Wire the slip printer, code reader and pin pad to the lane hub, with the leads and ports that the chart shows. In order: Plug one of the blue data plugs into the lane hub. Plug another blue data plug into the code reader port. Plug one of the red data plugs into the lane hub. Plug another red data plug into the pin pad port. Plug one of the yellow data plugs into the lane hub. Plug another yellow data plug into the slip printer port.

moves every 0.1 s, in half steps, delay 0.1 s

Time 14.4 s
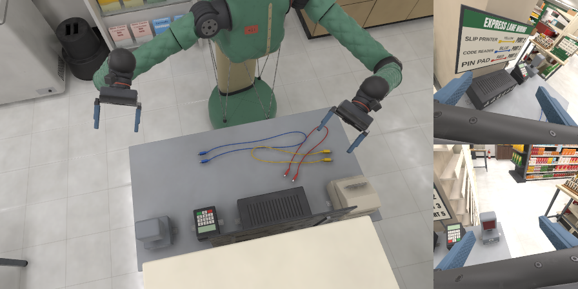C565 R407706362489539408403474501110e360780468 L583728356436530430424481562110e688784475

B476448475
R503496503 B477450476
B478452477
B480456479
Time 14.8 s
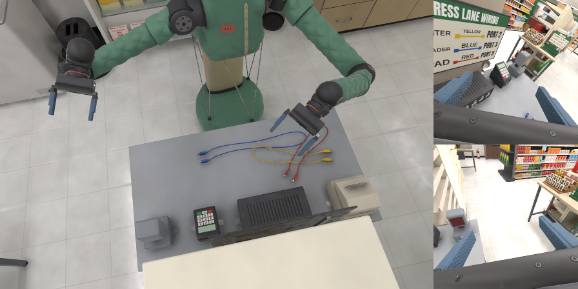C565 R369706375482539409404474508110e329779485 L543727355431530435428481567110e657784466

B482462482
B485468485
B488473487
B491482491
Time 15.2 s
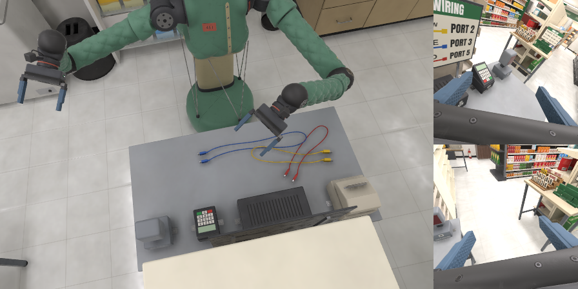C565 R341705386478539411404474513110e305778498 L515727357427530438432481571110e632784462

B494489494
hold
hold
hold
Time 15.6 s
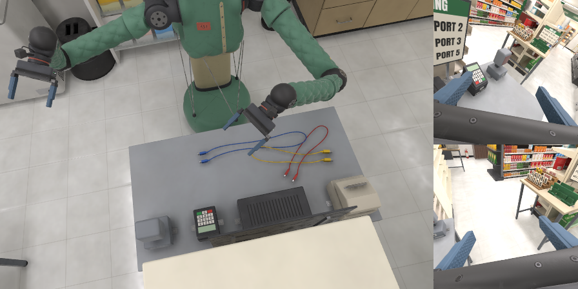C565 R335705389476539411404474514110e298778504 L508727358426530439433481572110e624784461

hold
hold
hold
hold
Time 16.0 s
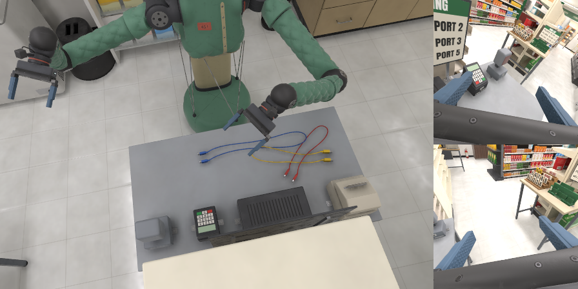C565 R334706389476539411404474514110e299779504 L507727357426530440433481572110e624784460

hold
R503494503 L503496503
R502486504e500488500 L500486503e491492495
R500470503e500472500 L500470503e493476496
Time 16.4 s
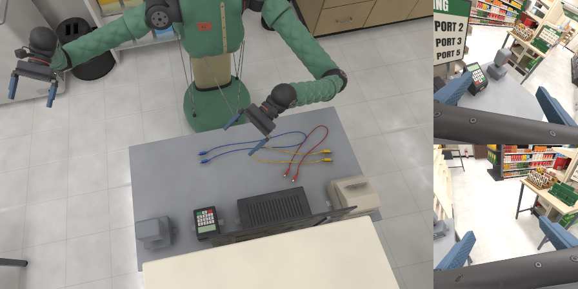C565 R335705389476539411404474514110e299779503 L508727357426530439433481572110e624784460

R502454504e499454502 L502454504e494460495
R502446504e496444502 L503446505e492454494
R502444504e497442500 L502444504e491454492
R502446504e497446500 L502448501e491456492
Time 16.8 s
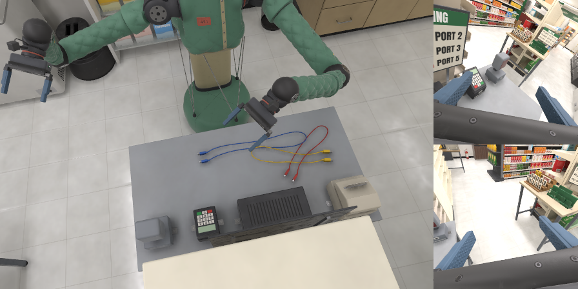C565 R334695389476539411404474514110e298771503 L508717358426530439433481572110e624776460

R503454503e499454502 L502456501e492460494
R503466503e502466501 L502466504e494468498
R503478503e503478500 L502476504e493478499
hold
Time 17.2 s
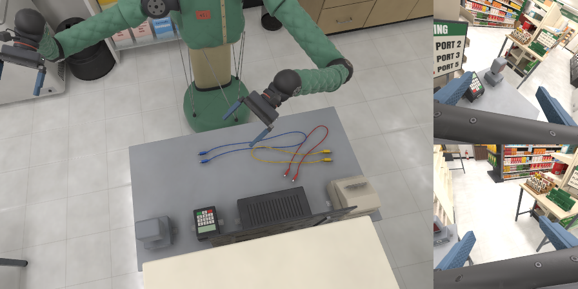C565 R335687389476539411404474514110e298761503 L508709358426530439433481572110e624766460

hold
hold
hold
R503496505
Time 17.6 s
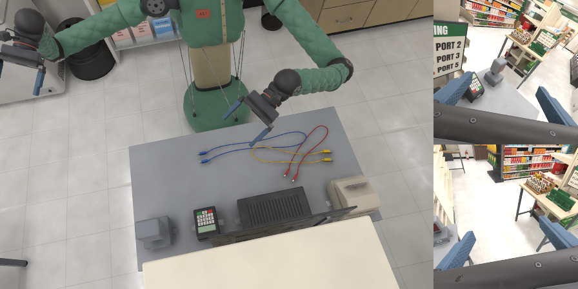C565 R335687389476539411404474514110e299761503 L508709357426530439433481572110e624765460

R513504503502496501500
R527514499503490503500
R548534493506482502500 L503498503
R567550488509476502500 L503500503
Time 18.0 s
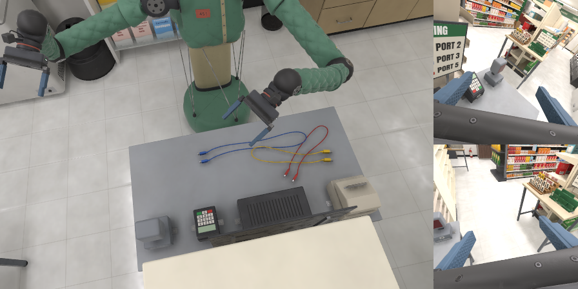C565 R339690388480540411404473509110e299762503 L508709358426530439433481572110e624765460

R581560487510470503500 L503500505502500501500
R588566488512466505460 L502500507503500500460
R588568488512466505460 L503500505503500500460
R593570489512466505460 L503500505503500500460
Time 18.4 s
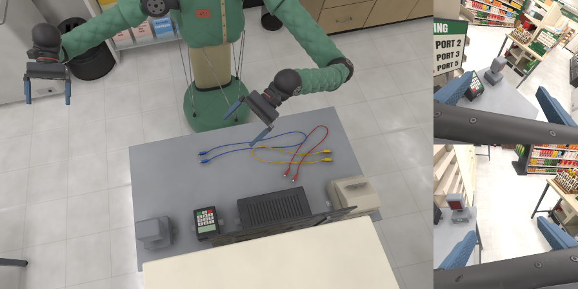C565 R356704385500547412406470485093e300766503 L508709358426531440433480572110e624765461

R590568489512466505460 L503504505
R590568489512466505460 L504504508502500501460
R589568490512466505470e494476495 L504504508503500500461
R589568490512466505500 L505502507503500500500
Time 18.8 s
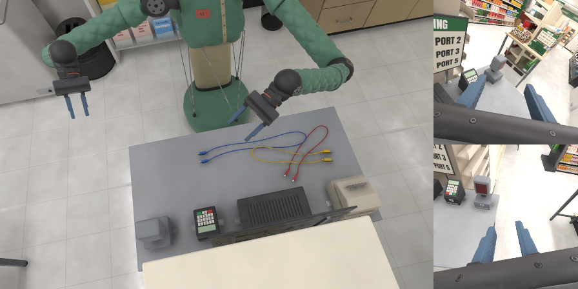C565 R376720381519555419414469459025e301766503 L508711359426532441433478571055e625766461

R587568489512466505500 L504504508504500501500
R587568489512466505500 L504506508504500501500
R586568491513466503500e508484462 L505506509506500499500
R586568493513466503500e526524444 L505506509
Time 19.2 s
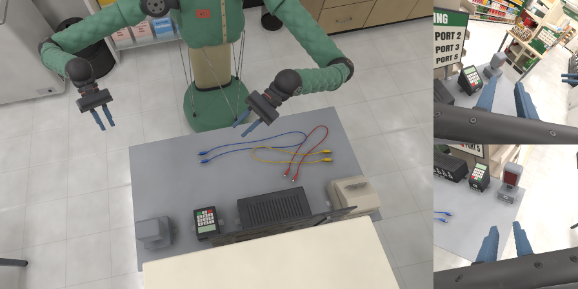C565 R395736378535563431428471436025e299758500 L509713360426534442433476570031e625766462

R587568492512466505500 L504508508504502501500
R586568491510466503500 L504508508504502501500
R586568491510466503500 L505506509506500499500
R586566493512466505500 L504506511
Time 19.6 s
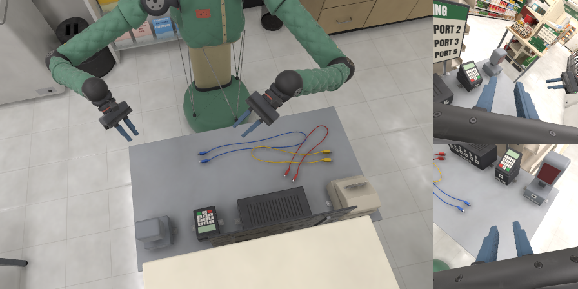C565 R414752376549570448448476418025e306766488 L509715361426536443434473570031e626767463

R586566493512466505500 L502504510503500500500
R584566492512466505500 L504504508504500501500
R582566492511468506500 L504504508
R583566494512468505500 L504502508503500500500
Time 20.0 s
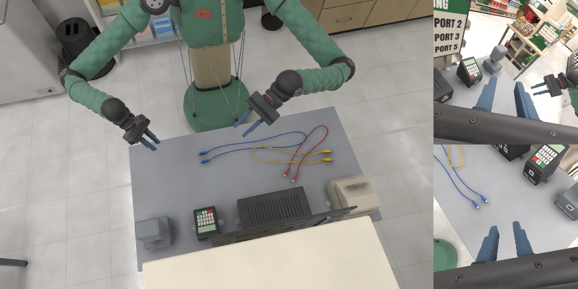C565 R432768373557576469472483406025e319779473 L510717362426538444433471569031e627767463

R582564492512468505500 L502502507
R580566491512468505500 L502502507503502500500
R582568492512468505500e587548439
R578564494509468505500 L503500505
